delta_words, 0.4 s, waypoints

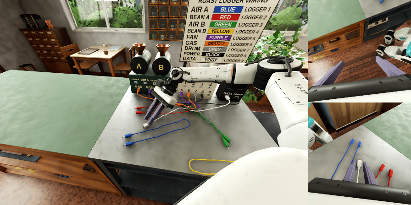R -28 423 365, -52 79 -33, -52 1 85, 28. L -468 281 -50, 10 97 24, 93 0 -36, 128. Base. Head -29 40. Camera 1301, 0 64 76, 100 0 0

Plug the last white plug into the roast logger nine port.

R left 4 down 20 near 3 tipaway 0 L up 1
